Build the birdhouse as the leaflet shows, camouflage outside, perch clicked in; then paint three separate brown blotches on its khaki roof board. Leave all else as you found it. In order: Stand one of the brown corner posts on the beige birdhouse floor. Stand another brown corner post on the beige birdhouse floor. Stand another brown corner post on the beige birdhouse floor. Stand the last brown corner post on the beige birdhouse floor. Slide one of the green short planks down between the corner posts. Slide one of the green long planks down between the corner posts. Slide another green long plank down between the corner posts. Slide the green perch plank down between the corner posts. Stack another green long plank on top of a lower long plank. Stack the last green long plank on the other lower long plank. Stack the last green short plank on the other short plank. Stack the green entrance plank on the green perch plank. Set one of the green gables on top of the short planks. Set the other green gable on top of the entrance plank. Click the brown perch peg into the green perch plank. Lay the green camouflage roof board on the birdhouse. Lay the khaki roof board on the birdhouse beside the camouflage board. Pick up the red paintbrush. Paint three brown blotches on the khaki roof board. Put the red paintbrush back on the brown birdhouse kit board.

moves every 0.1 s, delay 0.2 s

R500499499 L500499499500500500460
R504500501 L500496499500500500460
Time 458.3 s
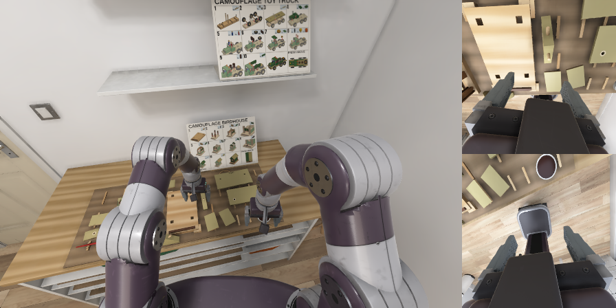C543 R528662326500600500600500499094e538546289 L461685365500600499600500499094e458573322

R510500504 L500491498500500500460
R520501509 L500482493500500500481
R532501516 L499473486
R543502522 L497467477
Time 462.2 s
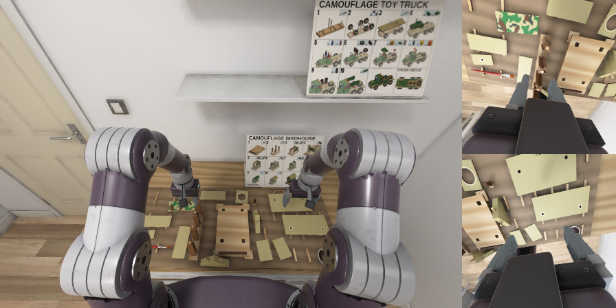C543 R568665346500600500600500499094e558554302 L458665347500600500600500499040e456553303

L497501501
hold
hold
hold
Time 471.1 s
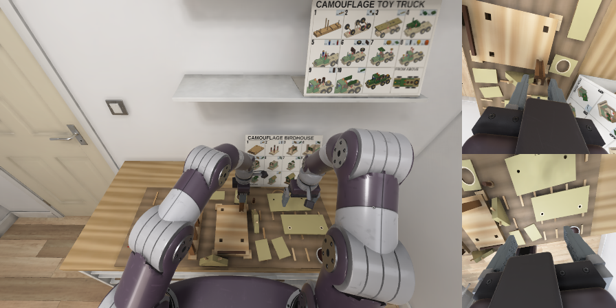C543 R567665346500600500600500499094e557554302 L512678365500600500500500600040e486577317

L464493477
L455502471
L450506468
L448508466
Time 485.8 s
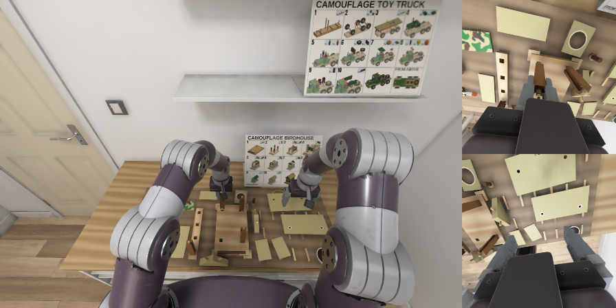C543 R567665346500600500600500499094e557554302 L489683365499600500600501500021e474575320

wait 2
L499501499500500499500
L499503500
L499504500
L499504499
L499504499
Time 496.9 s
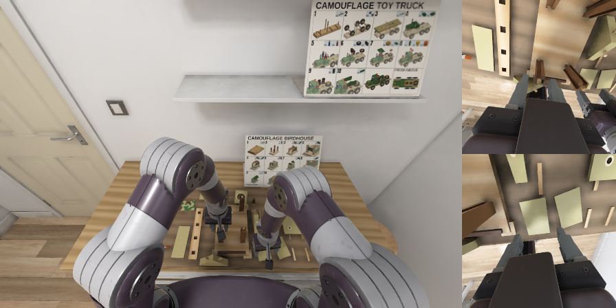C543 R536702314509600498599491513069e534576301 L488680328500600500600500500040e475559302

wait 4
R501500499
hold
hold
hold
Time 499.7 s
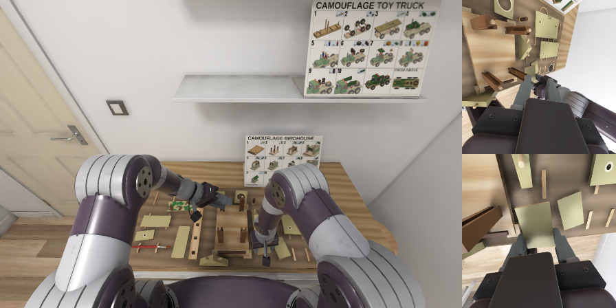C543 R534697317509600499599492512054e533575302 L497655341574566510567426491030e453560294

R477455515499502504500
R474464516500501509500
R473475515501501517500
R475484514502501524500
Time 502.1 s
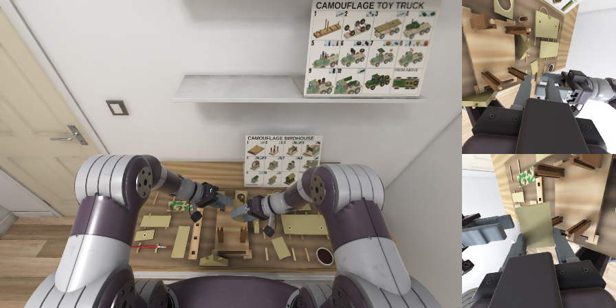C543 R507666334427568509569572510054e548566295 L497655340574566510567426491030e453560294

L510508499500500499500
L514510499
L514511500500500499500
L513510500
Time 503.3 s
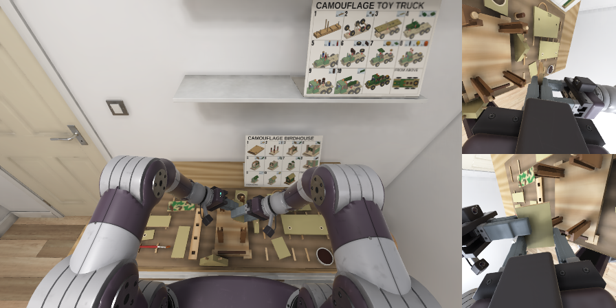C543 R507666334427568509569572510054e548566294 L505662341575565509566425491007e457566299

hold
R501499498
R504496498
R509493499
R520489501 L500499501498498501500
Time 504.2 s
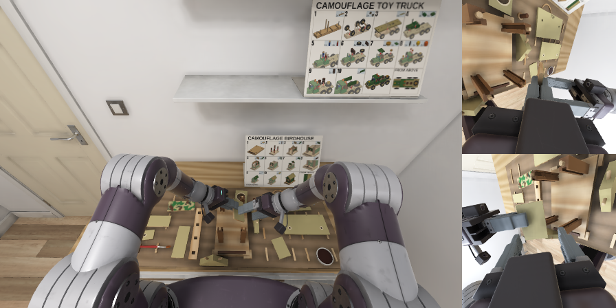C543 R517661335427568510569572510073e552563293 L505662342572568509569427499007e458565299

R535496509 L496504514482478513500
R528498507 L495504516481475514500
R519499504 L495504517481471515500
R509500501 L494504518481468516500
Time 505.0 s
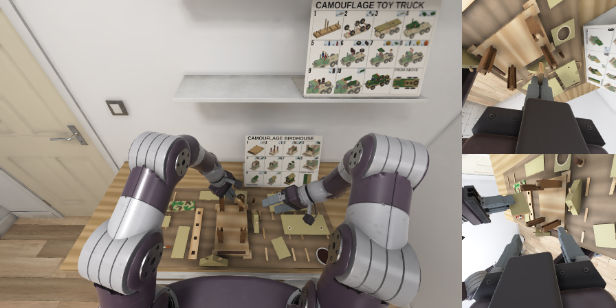C543 R538658339427568509568572510073e567558304 L501666356533594504556477580007e467560308

L494504516494468516500
R499499499 L494505513496473514500
L496505508498481510500
L497504504500489506500
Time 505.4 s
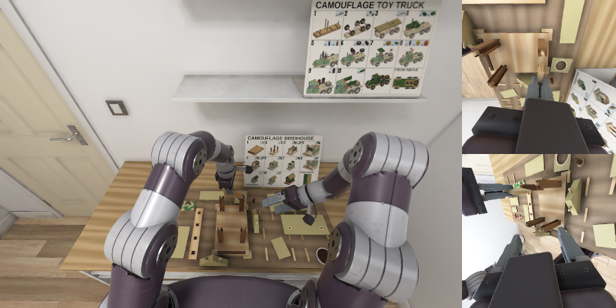C543 R537658339427568509569572510073e567558304 L498668364508600501514498599007e474564313

L498502501500495502500
hold
hold
hold
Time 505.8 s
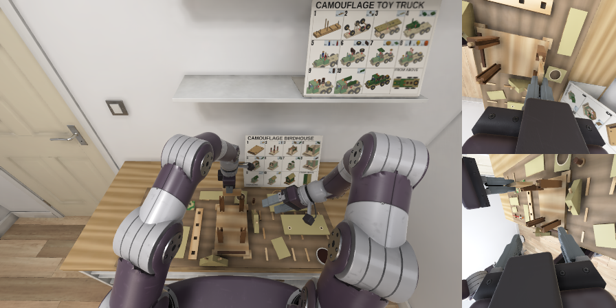C543 R537658339427568509568572510073e567557304 L498670366500600500499500600007e477568316

hold
hold
L499499498
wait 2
L499500499
L499501499
L499502499
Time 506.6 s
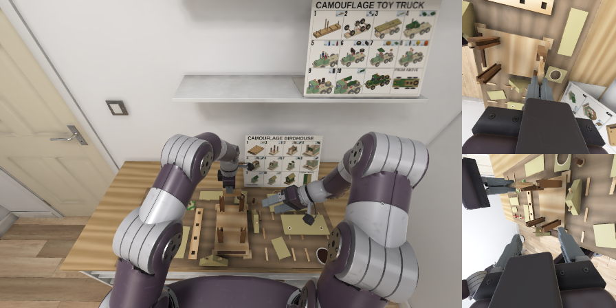C543 R537658339427568509568572510073e567557304 L498670366500600500499500600007e477568316

L499504499
L499505499500500501500
L499505499
L499506499
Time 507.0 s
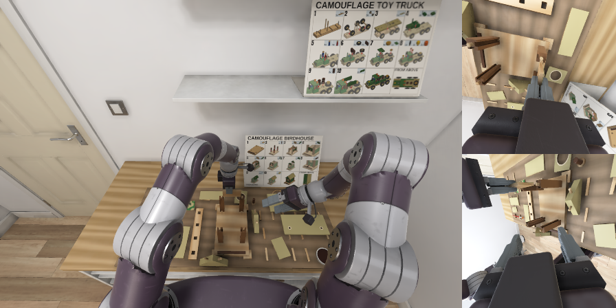C543 R537658339427568509568572510073e567557304 L497671366500600500499500600007e477569316

L499506499
L499505499
L499504499
hold
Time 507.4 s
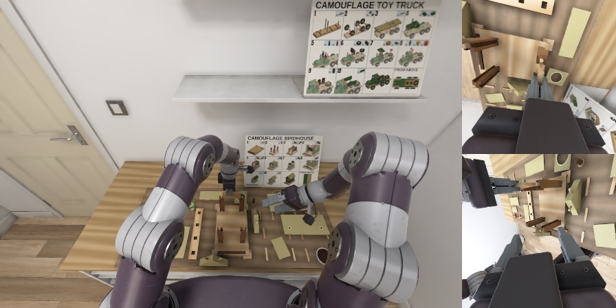C543 R537658339427568509568572510073e567557304 L497674366499600499499501600007e478571317

L499501499
hold
hold
hold
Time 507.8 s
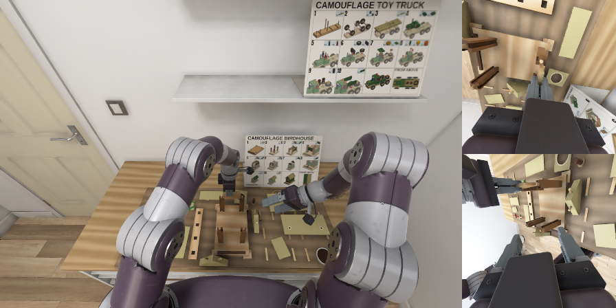C543 R537658339427568509568572510073e567557304 L497675366499600499499501600007e478571318

L499502499
L499507499
L499514499
L500520499
L500527499
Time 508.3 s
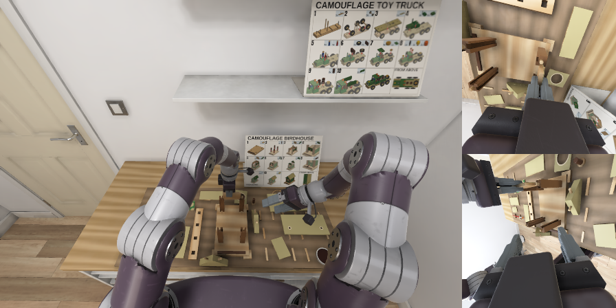C543 R537658339427568509568572510073e567557304 L497677366499600499499501600007e478572319

L499530499
L499530499
L499529499
L499525499
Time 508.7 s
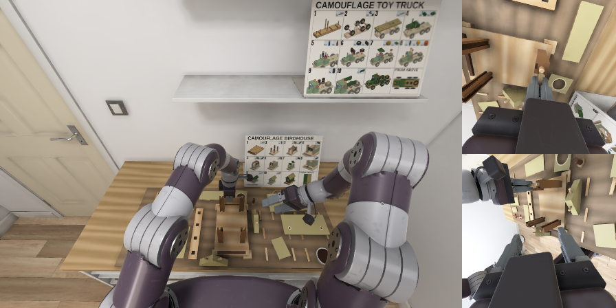C543 R537658339427568509569572510073e567557304 L497688366499600499499501600007e480580322

L499520498
L499513498
L499507499500500500515
hold
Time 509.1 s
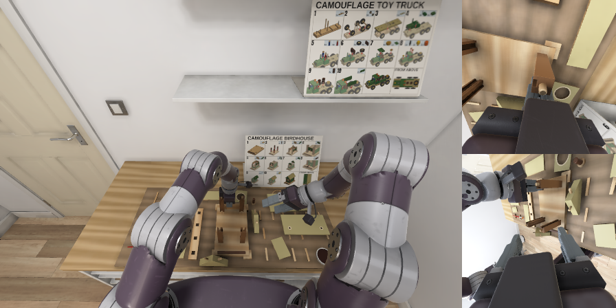C543 R537658339427568509569572510073e567557304 L497700365499600499499501600007e481588325

L499501499
hold
L500498499
L500495499
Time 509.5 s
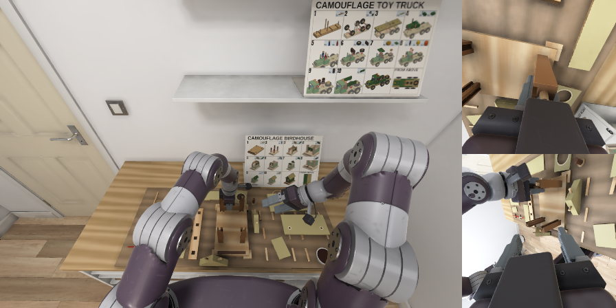C543 R537658339427568509568572510073e567557304 L497702365499600499499501600022e481590326

L499490499
L499482499
L499474499
L498466500500502500500
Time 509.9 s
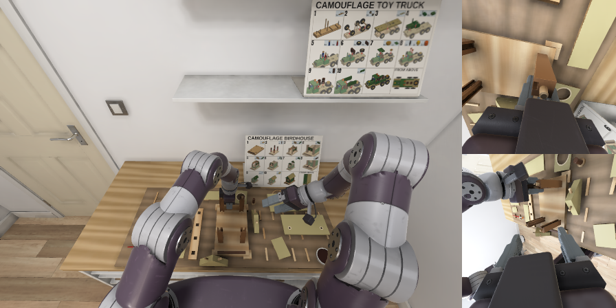C543 R537658339427568509568572510073e567557304 L497699365499600499499501600022e481588325

L496462499500504500500
L493461500500508500500
L490463501500514500500
L484469501499522500500
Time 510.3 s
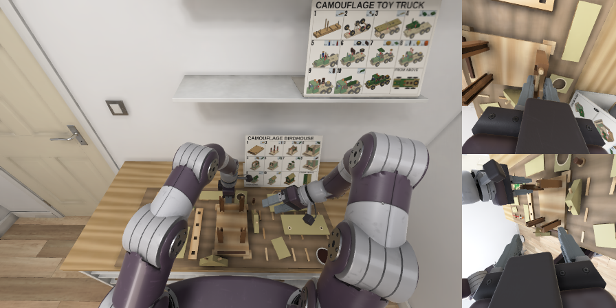C543 R537658339427568509568572510073e567558304 L496685365499600500504500600022e479578321

L478477501499530500500
L473486502499537501500
L470494503499541501500
L469500503500543500500
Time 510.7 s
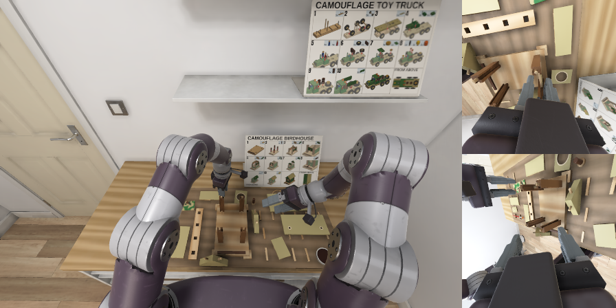C543 R537658339427568509568572510073e567558304 L489673367500600500540500592022e474569318

L469505503500543500500
L470509503500544501500
L470512503500544501500
L470516503500543501500
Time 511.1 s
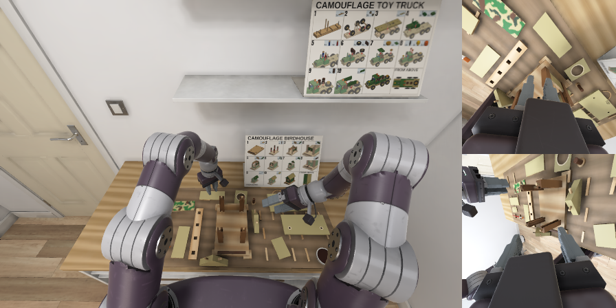C543 R537658339427568509568572510073e567558304 L476674368500600500587500550022e467568318

L469520503500543501540
L469522502500544501540
L469522502500544501533
L470521503500544501500
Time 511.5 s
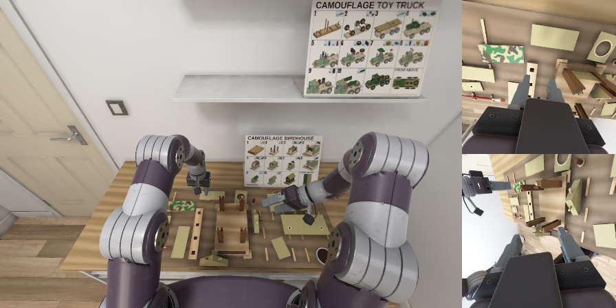C543 R537658339427568509568572510073e567557304 L465680370500600500600500495036e460572322

L470522503500543501500
L470522502500543501500
L470522503501543501500
L471521503501541501500
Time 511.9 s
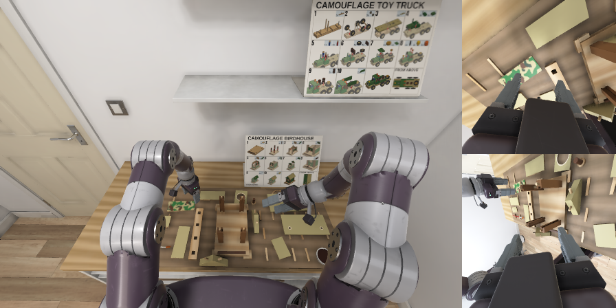C543 R537658339427568509569572510073e567557304 L451692371499600500570500429069e453579326

L474519502500537501500
L481514501500529501500
L487509501501520501500
L493504500501510501500
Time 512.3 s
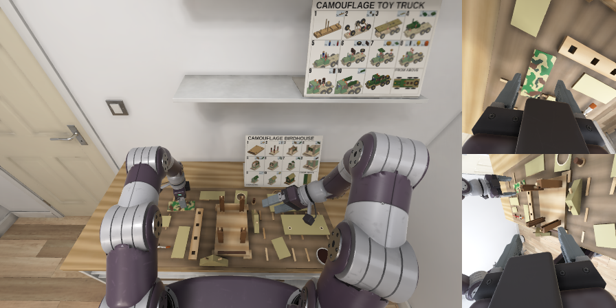C543 R538658339427568509569572510073e567557304 L439701372499600500520500402069e445587329

hold
hold
hold
hold
hold
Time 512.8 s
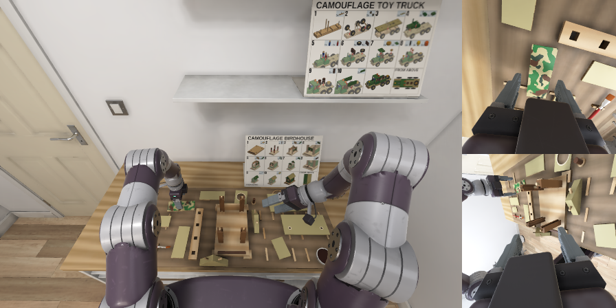C543 R538658339427568509569572510073e567557304 L436702373499600501506501400069e443589330

L501499499
hold
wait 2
R493499498500500500460 L505502500
R485498498500500500460 L510506500499499501500
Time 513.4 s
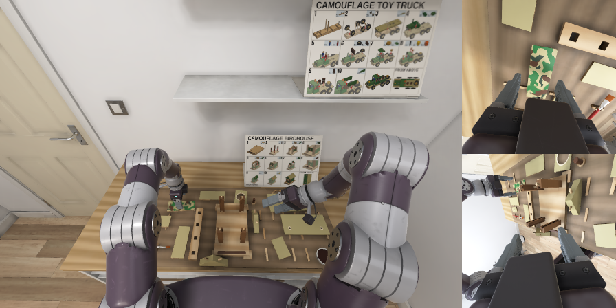C543 R538658339427568509569572510073e567557304 L437702373498600501507501400069e443589330

R471497497500500501477 L514512499499498502500
R458496496 L515518499500498503500
R449494495500500501500 L512520499500499502500
R447493495 L507519499500500501500
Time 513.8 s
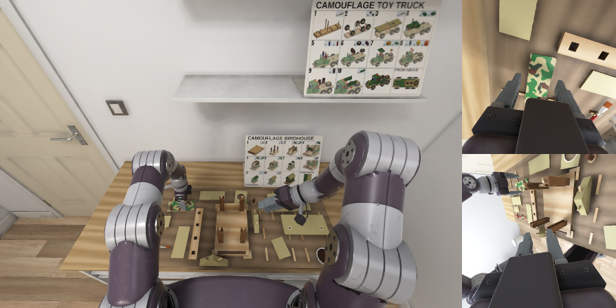C543 R528658339427568509568573510030e563557304 L441706373496600500509500400069e446592331

R455494495501500502500 L502514499
R468496496 L500508499500500500460
R483497497 L501503499500500500460
R494498499 L501501499500500500460
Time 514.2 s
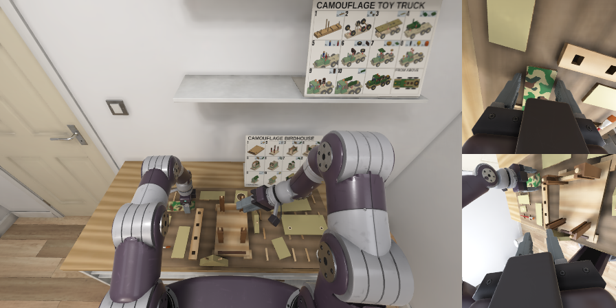C543 R508656337426567509568573510030e551554302 L444714373495600499509500400067e450599333

R499499499 L501500499500500500490
L500500499500500500490
L500498499501500500490
L501495499501499500500
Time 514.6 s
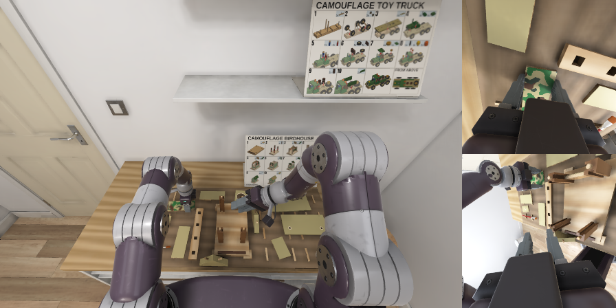C543 R505655337426566509567573510030e548554302 L444714373495600499509499400054e449600334

L503488497500498499500
L506480496500495497500
L515473492501488493500
L525468486501481489500
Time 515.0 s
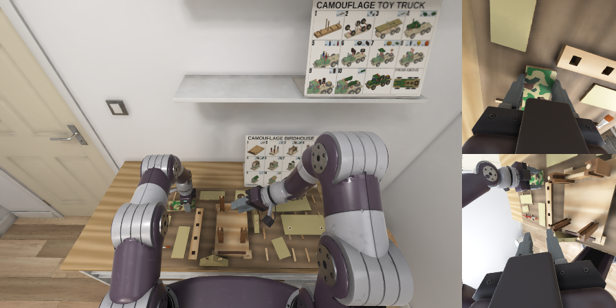C543 R505655337426566509567574510030e548554302 L445711372496600500511500401054e449597333

L535464482500473484500
L541462479498468481500
L544460478495466479500
L544459478493466477500
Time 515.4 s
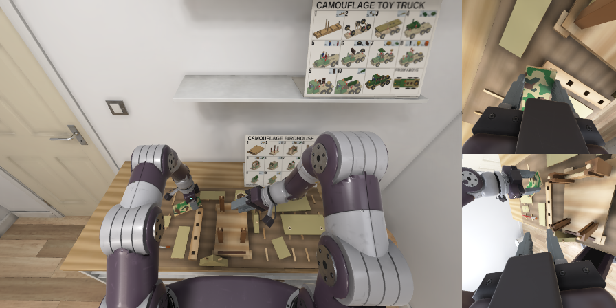C543 R505655337426566509567574510030e548554302 L457697367513599503543497410054e450584328

L545459477490466476500
L545460476488467476500
L545460477486469477500
L543461478485472477500
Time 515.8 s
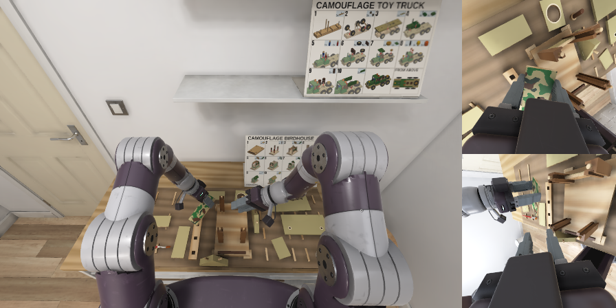C543 R505655337426566509567574510030e548554302 L475680358541591506577470443054e452570318

L535468481486478480500
Re500500499 L526476485489484484500e503489493
L516485491492490490500
L508492496496495495500
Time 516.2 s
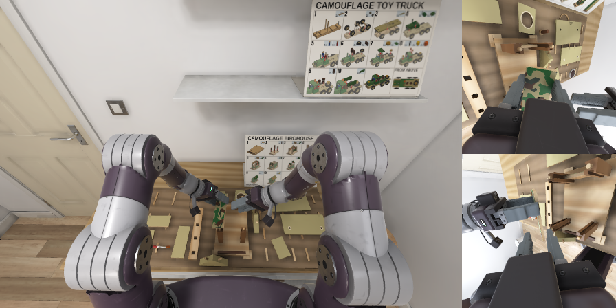C543 R505655338426566509567574510030e548554303 L490667350561579510579442479054e454562310

L503497498
hold
hold
hold
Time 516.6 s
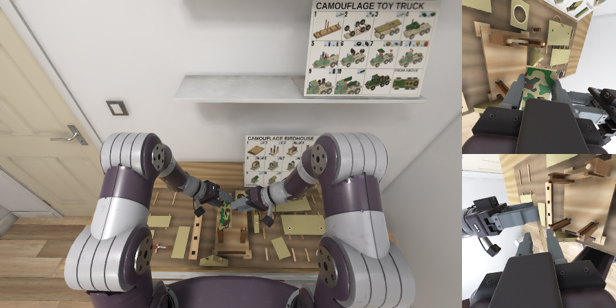C543 R505656337426566509567574510030e548555302 L495664348567574510574434491054e455560309

R498502500
R496505501501500501500
R492508502501500502500
R488511502501499503500
R487511502
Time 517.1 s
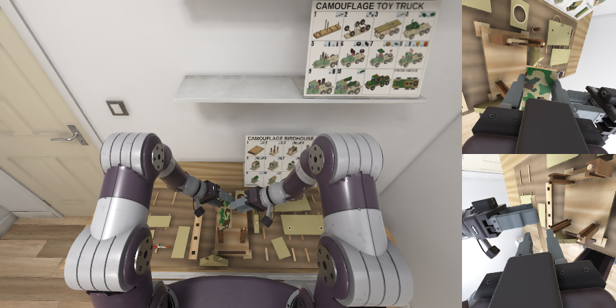C543 R504657338425566510567574511030e547556303 L495664348567574510574434491054e455560309

R488510501501500501500
R492506500
R496503500500501500470
hold
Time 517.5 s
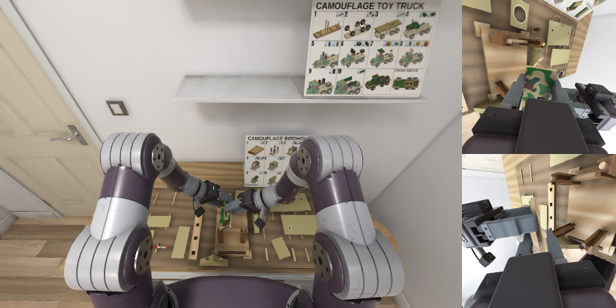C543 R499662339423564509564576512030e545561308 L495664348567574510574434491054e455560309

R499500499
hold
R500499499 L501499499500500500519
hold
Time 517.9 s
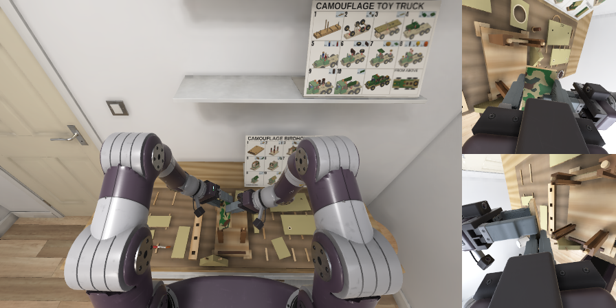C543 R498663339424564510564576511007e544561308 L495664348567574510574434491054e455560309

L500499499
hold
L499498499
L496495498
R500499499501499500500 L491492498
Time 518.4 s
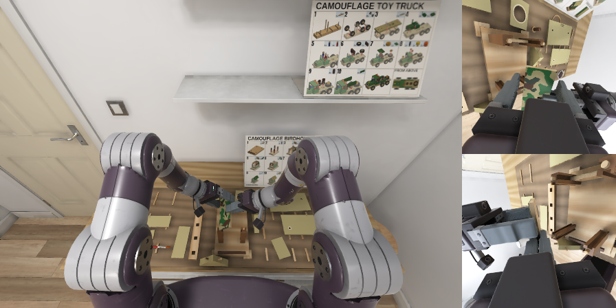C543 R498663339424564510565576511007e544561308 L495664348567574510574434491073e455560309

R501500499504497499500 L480489498
R502500500507494496500 L469489498
R503501500513487492500 L462495501497497501500
R504501501519481489500 L460503506493493503500
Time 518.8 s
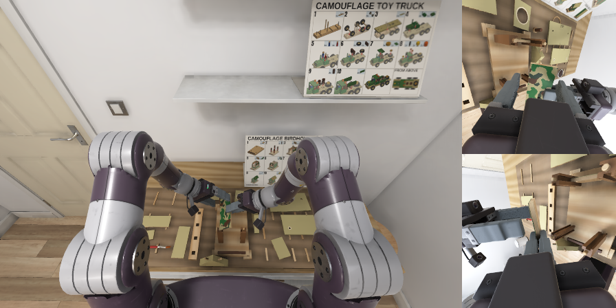C543 R498663339424564510565575515007e544561308 L490661348567574510574434491073e452558307

R505502502523476487500e495493496 L469514514488487506500e490503503
R507503503525472486500 L480524522483481509496
R508503502525469485500 L491531529480474512500
R508502502524468485500 L498535532479469514500
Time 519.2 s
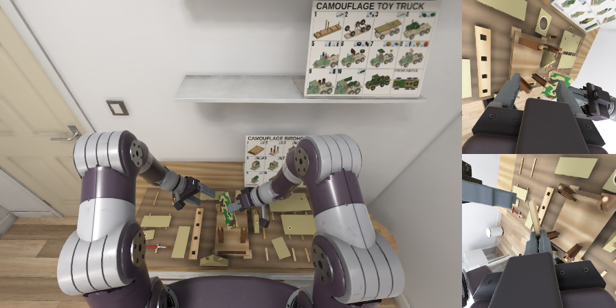C543 R501664341433574508564552556007e543559306 L474663352561579509578438511073e445559308

R507502502523468486500 L501536533481466515500
R507502502521467486500 L500536534483465516500
R508502502519465485500 L500535534485464516500
R508502502518465485500 L500535534487463516500
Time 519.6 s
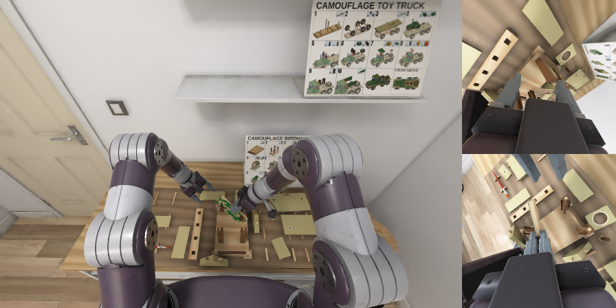C543 R503665342446584507534514593007e540557303 L472678365540591506571465561069e449568319

R507502502516464486500 L500535534490463516500
R507501502514463487500 L501534533493464516500
R508501502513462487500 L501529528496468514500
R508502502512462487500 L500522522498474511500
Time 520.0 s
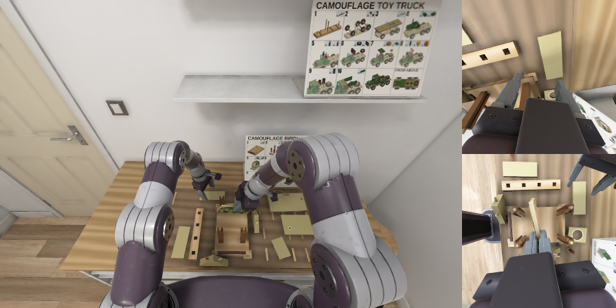C543 R506666343461592505487489599007e537556302 L472692378519598501539491592069e458584330

R508501501510462487500 L500514513500483508500
R508501501508461487500 L500507506501491504500
R508501501506460487500 L501502503
R508501502504461487500
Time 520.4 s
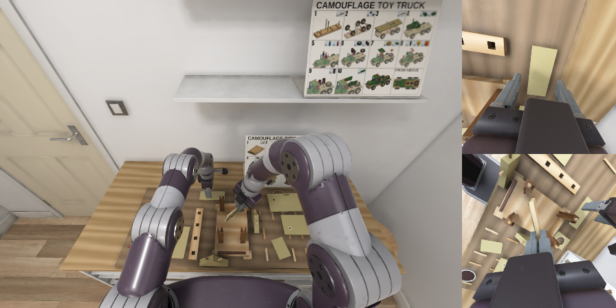C543 R510667344479598503427482566007e534555301 L472702388501600499502501600069e463599335

R507502503503465489500
R506504501501470491500
R504504500501479494500 L500499499500500501500
R502504500500488496500
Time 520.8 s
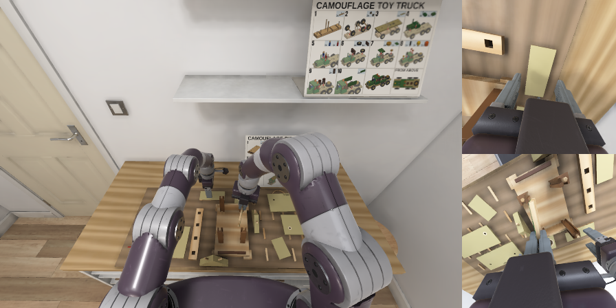C543 R513668346495600500401495516007e531557303 L472703389501600500500500600069e464600335

R501502500500495498500
hold
hold
R501500499
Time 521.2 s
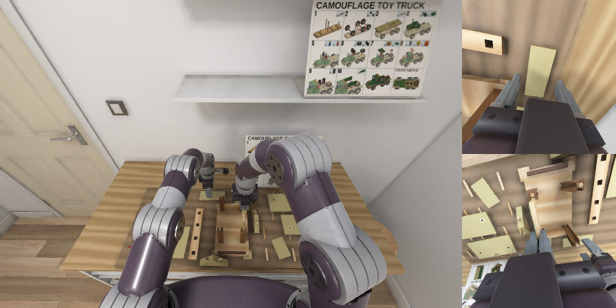C543 R514670346500600500400500500007e529559304 L472703389500600500500500600069e464601335

hold
R501500500
R502501500
R502503500
R501504500
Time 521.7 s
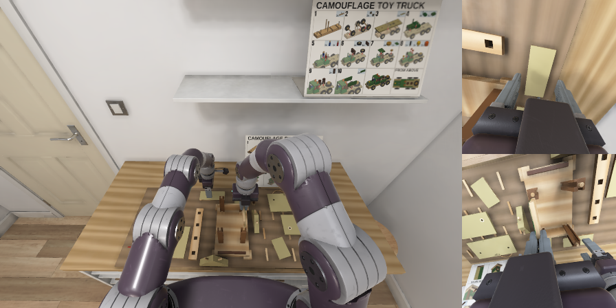C543 R514670347500600500400500500007e529559304 L472703389500600500500500600069e464601335

R500505499
R500506499
R500506499
R500505499
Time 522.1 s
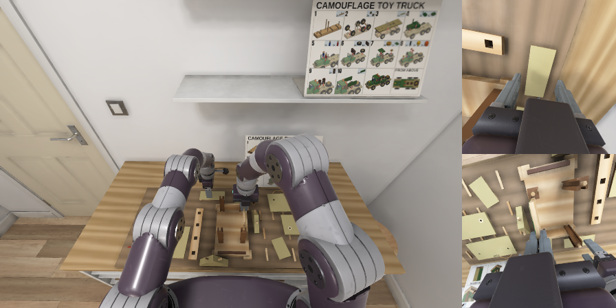C543 R515673347500600500400500500007e529560306 L472703389500600500500500600069e464601335

R500504499
R500502499
R501501499
hold
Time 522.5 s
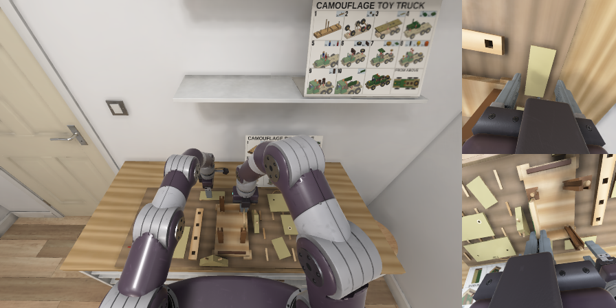C543 R515675347500600500400500500007e528562307 L472703389500600500500500600069e464601335

hold
hold
R500502499 L496503499
R500507499 L491507498
R500514499 L487514498500500499500
